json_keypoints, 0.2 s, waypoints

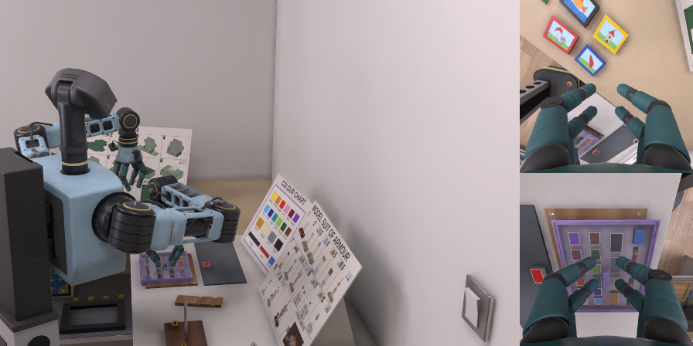R 362 113 47, 0 0 -100, -88 47 0, 26, tips 19 -21 131, 19 21 131, -19 20 131, -19 -20 131. L 444 457 165, 0 0 -100, 98 21 0, 27, tips 19 22 131, 19 -22 131, -19 -21 131, -19 21 131. Base. Camera -627 -1516 931, 60 73 -31, 78 -63 2
{"right": {"points": [362.5, 113.1, 166.6, 382.3, 101.9, 46.6, 341.8, 123.3, 46.7], "thumb": [18.6, -21.2, 130.9], "index": [18.6, 20.8, 130.9], "middle": [-18.6, 20.3, 130.8], "ring": [-18.6, -19.6, 131.1]}, "left": {"points": [443.3, 456.6, 285.3, 466.7, 461.8, 165.4, 420.5, 451.6, 165.2], "thumb": [18.6, 21.8, 130.9], "index": [18.6, -21.7, 131.0], "middle": [-18.6, -21.3, 131.0], "ring": [-18.6, 21.0, 131.2]}, "base": [0.0, 0.0, 0.000]}

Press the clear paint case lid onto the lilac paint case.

{"right": {"points": [349.2, 83.6, 222.4, 368.2, 72.7, 102.4, 329.3, 93.3, 102.5], "thumb": [18.6, -20.2, 130.9], "index": [18.6, 20.4, 130.9], "middle": [-18.6, 19.6, 130.8], "ring": [-18.6, -19.3, 130.7]}, "left": {"points": [443.1, 456.6, 285.4, 466.6, 461.7, 165.5, 420.3, 451.6, 165.3], "thumb": [18.6, 21.4, 130.8], "index": [18.6, -21.1, 130.9], "middle": [-18.6, -21.6, 130.3], "ring": [-18.6, 20.6, 130.9]}, "base": [-0.1, 0.1, 0.000]}
